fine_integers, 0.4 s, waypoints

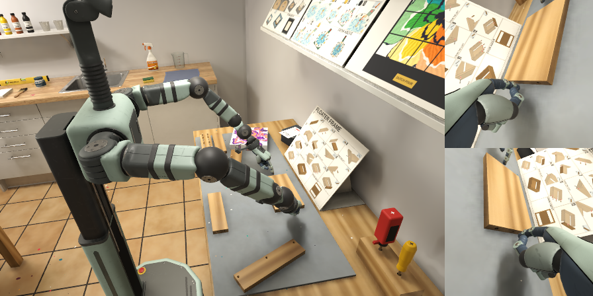R 633 -178 39, 0 -1 -100, 71 70 -1, 0, tips 28 65 79, 24 92 102, 5 34 54, -8 32 50. L 628 150 30, -1 0 -100, -82 57 1, 0, tips 27 -66 79, 24 -92 102, 5 -34 53, -9 -32 49. Base. Camera 323 -878 816, 10 85 -53, 99 -16 -7
63333,-17822,3874,12100,28990,-98,0,2769,6530,7946,2420,9236,10160,458,3389,5370,-797,3203,4968,62784,15004,3046,14492,-27774,-116,0,2706,-6586,7917,2431,-9248,10201,458,-3356,5350,-864,-3196,4941,0,0,0

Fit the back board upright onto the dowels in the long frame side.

63312,-17226,2082,12095,28983,-84,0,2775,6564,7964,2443,9269,10149,457,3403,5365,-798,3148,4973,62730,13956,2319,14399,-27894,-194,0,2698,-6579,7917,2434,-9280,10179,459,-3339,5406,-866,-3216,4965,-3,-7,-3
